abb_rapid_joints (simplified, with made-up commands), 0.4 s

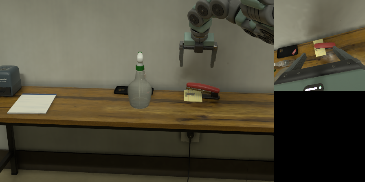R joints -31 2 28 29 37 -31 -128, 633 113 166, 50 -1 -87, -2 -100 0, 110. Torso joints 107. Base. Camera -912 229 599, 94 8 -34, 8 -100 0
MoveAbsJ [-31.0,1.8,28.2,29.3,37.1,-30.6,-128.4], v10, fine, tool0;
g_MoveTo 110.0;
Set_torso [107.2];
Set_base [0.0,0.0,0.0];

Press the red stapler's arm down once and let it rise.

Stop;
